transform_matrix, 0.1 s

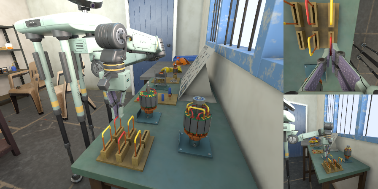R 560 -354 104, -3 0 -100, -99 -13 3, 3. Base. Camera 822 -716 341, -40 84 -37, 91 41 -5
matrix: 0.128 -0.991 -0.031 0.560 -0.992 -0.128 0.000 -0.354 -0.004 0.031 -1.000 0.104; gripper: 0.003
base: 0.000 0.000 0.000

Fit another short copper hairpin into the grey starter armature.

matrix: 0.145 -0.989 -0.030 0.561 -0.989 -0.145 -0.004 -0.350 -0.001 0.030 -1.000 0.151; gripper: 0.000
